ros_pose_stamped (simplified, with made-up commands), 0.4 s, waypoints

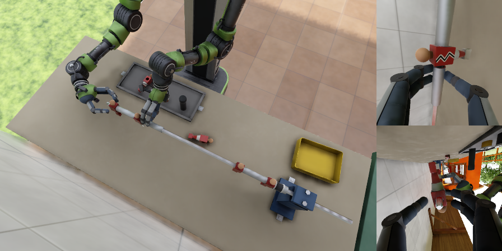R 649 -106 127, 0 100 0, -100 0 0, 44, tips 0 -31 145, 12 30 147, -12 30 147. L 644 77 131, 88 0 -47, -47 0 -88, 17, tips 0 16 144, 12 -18 146, -12 -18 146. Base. Camera 838 361 889, -31 -16 -94, -45 89 -1
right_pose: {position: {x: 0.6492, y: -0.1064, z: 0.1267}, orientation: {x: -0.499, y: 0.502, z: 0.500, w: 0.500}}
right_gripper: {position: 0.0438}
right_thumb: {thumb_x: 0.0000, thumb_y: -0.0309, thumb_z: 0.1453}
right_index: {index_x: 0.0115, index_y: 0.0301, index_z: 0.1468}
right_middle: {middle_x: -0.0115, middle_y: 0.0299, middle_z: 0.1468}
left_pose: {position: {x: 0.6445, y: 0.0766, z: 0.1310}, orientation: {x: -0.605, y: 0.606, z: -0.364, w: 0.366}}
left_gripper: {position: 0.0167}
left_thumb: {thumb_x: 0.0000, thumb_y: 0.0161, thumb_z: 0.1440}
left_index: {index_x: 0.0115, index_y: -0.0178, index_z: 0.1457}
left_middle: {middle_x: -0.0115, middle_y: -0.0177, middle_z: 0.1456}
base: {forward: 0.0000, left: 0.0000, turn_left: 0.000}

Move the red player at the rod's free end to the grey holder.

right_pose: {position: {x: 0.6487, y: -0.0939, z: 0.1257}, orientation: {x: -0.498, y: 0.503, z: 0.498, w: 0.501}}
right_gripper: {position: 0.0291}
right_thumb: {thumb_x: 0.0000, thumb_y: -0.0229, thumb_z: 0.1453}
right_index: {index_x: 0.0115, index_y: 0.0222, index_z: 0.1467}
right_middle: {middle_x: -0.0115, middle_y: 0.0221, middle_z: 0.1468}
left_pose: {position: {x: 0.6444, y: 0.0769, z: 0.1308}, orientation: {x: -0.605, y: 0.606, z: -0.364, w: 0.366}}
left_gripper: {position: 0.0026}
left_thumb: {thumb_x: 0.0000, thumb_y: 0.0022, thumb_z: 0.1381}
left_index: {index_x: 0.0115, index_y: -0.0048, index_z: 0.1408}
left_middle: {middle_x: -0.0115, middle_y: -0.0057, middle_z: 0.1408}
base: {forward: 0.0000, left: -0.0002, turn_left: -0.001}
